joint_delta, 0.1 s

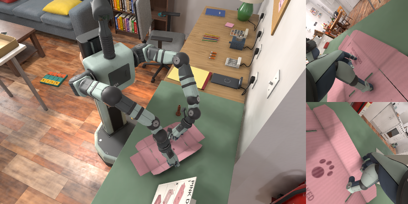R joints 116 -4 26 71 26 -16 -7, 622 -69 22, -17 -1 -99, 98 5 -17, 30, tips 13 11 90, 13 71 92, 5 37 62, -8 34 55. L joints 110 12 26 72 -14 -47 -91, 540 61 11, 2 -1 -100, 19 98 -1, 58, tips 13 10 102, 13 -85 105, 5 -37 62, -9 -34 56. Torso joints 625. Base. Camera 910 -441 1043, -49 43 -76, 67 74 0

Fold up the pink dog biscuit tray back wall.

R546509517570511514518498t500500500i500496500m500500501r500500500 L482491492494510514500485t504497501i498511502m501500500r500500500 T499 B500500500
